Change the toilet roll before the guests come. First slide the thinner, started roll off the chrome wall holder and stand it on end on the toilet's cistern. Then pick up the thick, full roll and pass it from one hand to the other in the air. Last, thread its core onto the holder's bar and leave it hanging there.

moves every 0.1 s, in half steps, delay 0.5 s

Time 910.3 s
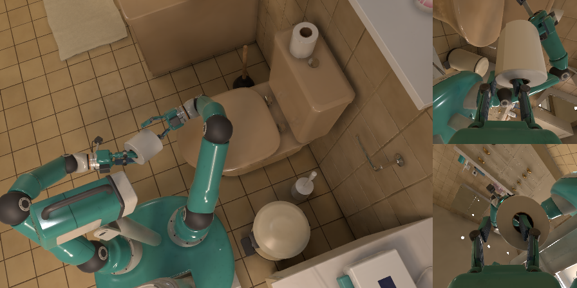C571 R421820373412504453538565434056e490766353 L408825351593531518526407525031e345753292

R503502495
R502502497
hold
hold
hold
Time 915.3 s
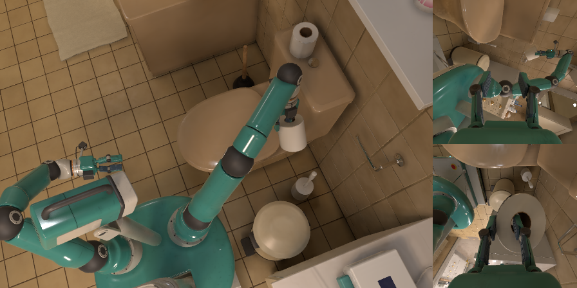C571 R552786365509597478592501540032e505754324 L396820344593531519526407524056e341751281

R593510536511486477500
R568510530508490482500
R540504519507494488500
R517502510
hold
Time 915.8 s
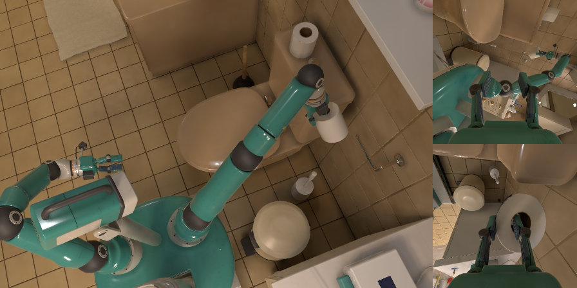C571 R578783370532594491583476550032e514763332 L396820344593531519526407524056e341751281

hold
hold
R501502505498500499500
R504508509497500498500
R507520511494500499500
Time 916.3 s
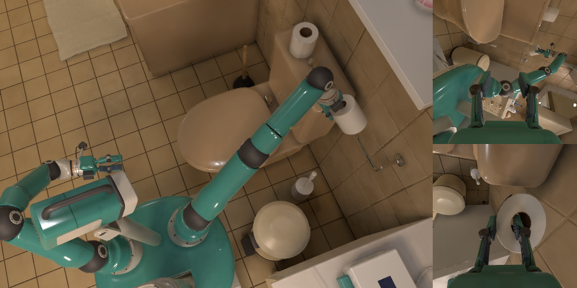C571 R588785374540591497578467552032e518767334 L396820344593531519526407524056e341751281

R510528506491502499500
R515532497488504497500
R519534488485506498500
R518532485485506498500
R517534487486506496500
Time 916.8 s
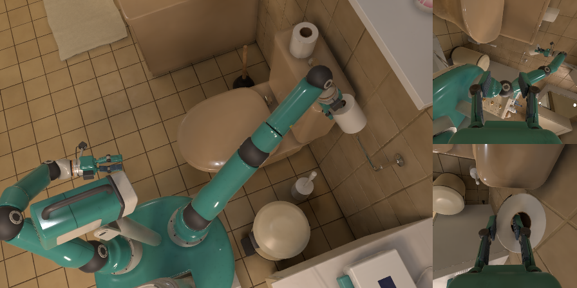C571 R588788376541591495578468553032e518769336 L396820344593531519526407524056e341751281

R515532490486504496500
R515528490486504496500
R517530491483506497500
R518532490480506495500
R520532486476506493500
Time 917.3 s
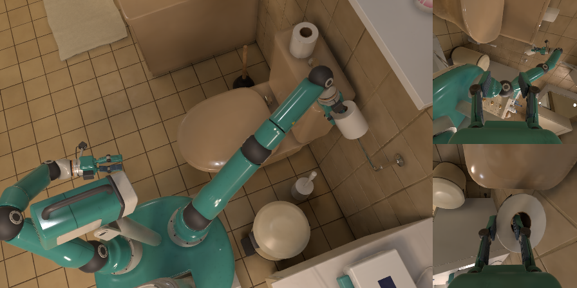C571 R593799373542588480580474553032e520773338 L396820344593531519527407524056e341751281

R519528479474506494500
R522524474474504494500
R524520467474502497500
R521514464478500501500
R520512465482500503500
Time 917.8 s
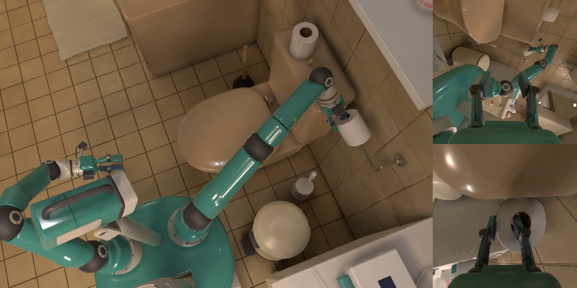C571 R597807371544583465582479553032e523780343 L396820344593531519527407524056e341751281

R519514467485500503500
R518516469485500503500
R517514471485502503500
R515518470486506501500
R511520469488508500500
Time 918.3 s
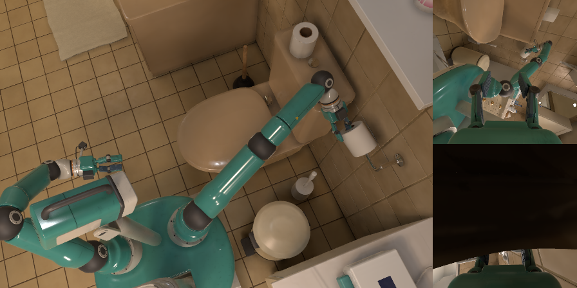C571 R603812361544571444584491554032e526788346 L396820344593531519526407524056e341751281

R506520474489508498500
R502516480494508499500
R502510489500504500500
hold
hold
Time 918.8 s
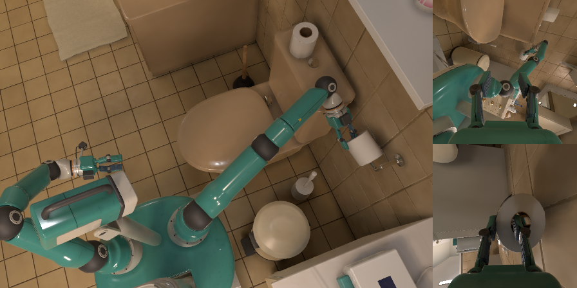C571 R607816355543559432586496551032e529793346 L396820344593531519527407524056e341751281

hold
R496504495501500505516
R491506492
hold
R490504494
R495498501504500505500
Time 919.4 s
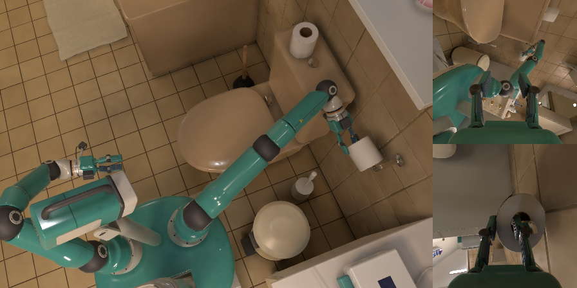C571 R607817353542557430587494548032e530794346 L396820344593531519526407524056e341751281

R492490507507500504500
R487486514512500507500
R480478518516500509500
R467472520516500509500
R454464519515500506500
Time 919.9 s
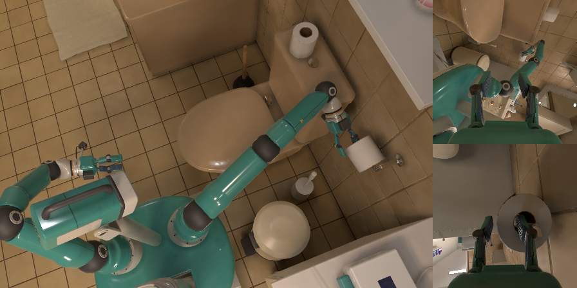C571 R606818352541559430588496548048e529790345 L396820344593531519527407524056e341751281

R436454511511500504500
R423444501505500503500
R416440497
R419444496
R436454495
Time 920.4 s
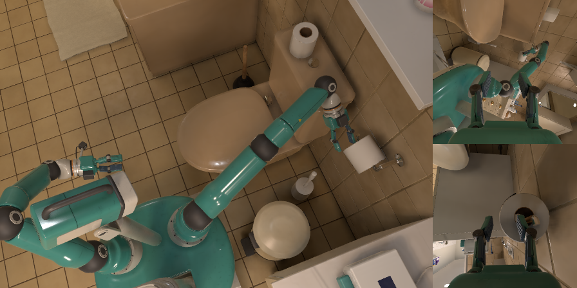C571 R597811357537570439588496548048e526785344 L396820344593531519527407524056e341751281

R456468495
R480486498
R494494499
hold
hold
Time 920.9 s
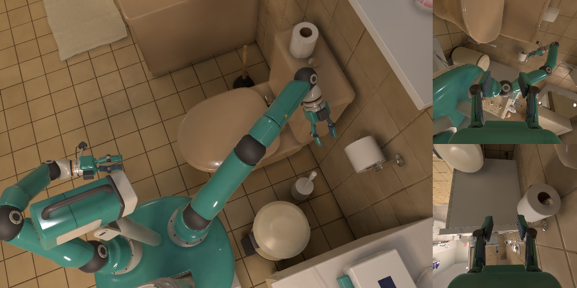C571 R578798357537571440588495548048e513764335 L396820344593531519526407524056e341751281

hold
hold
hold
hold
hold
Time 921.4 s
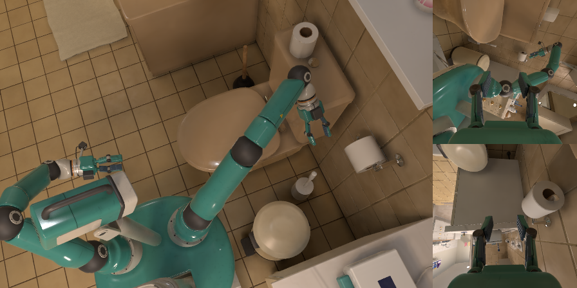C571 R576797356536571440588496548048e512763334 L396820344593531519526407524056e341751281

hold
hold
hold
hold
hold
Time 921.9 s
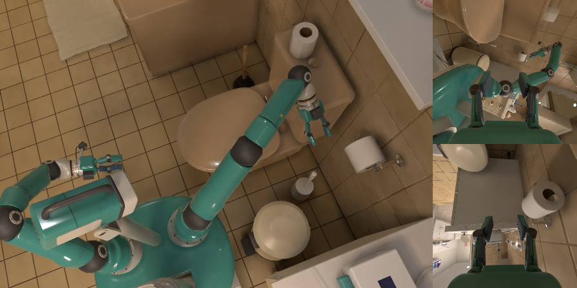C571 R576797356536571440588496548048e512763334 L396820344593531519527407524056e341751281

done
